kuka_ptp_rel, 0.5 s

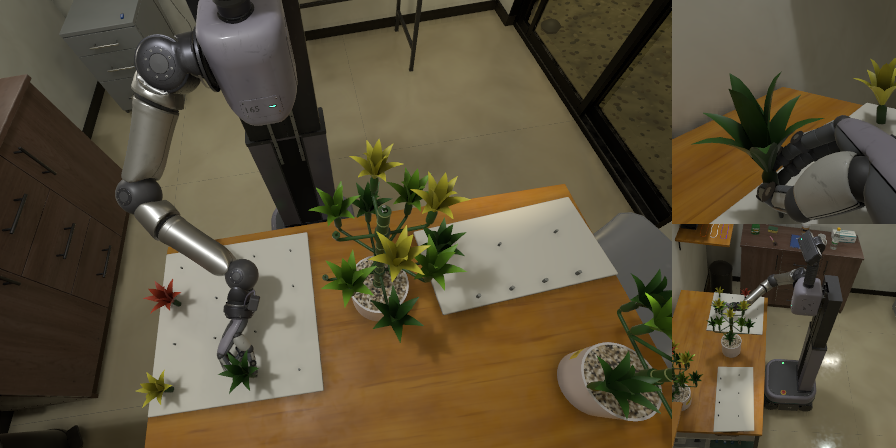R joints 42 37 109 89 -17 61 -17, 620 -114 59, 77 40 -50, 46 -89 0, 7, tips 13 30 104, 20 50 105, 5 50 105, -9 35 49. Torso joints 837. Base. Camera 712 122 807, -48 -1 -88, 14 99 -9

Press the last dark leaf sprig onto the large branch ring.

PTP_REL {A1 2.46, A2 7.53, A3 -0.79, A4 13.05, A5 6.21, A6 -3.66, A7 -7.43}
GRIP(0.0)
SET_ring({ring_x 0.0, ring_y 1.3, ring_z -2.2})
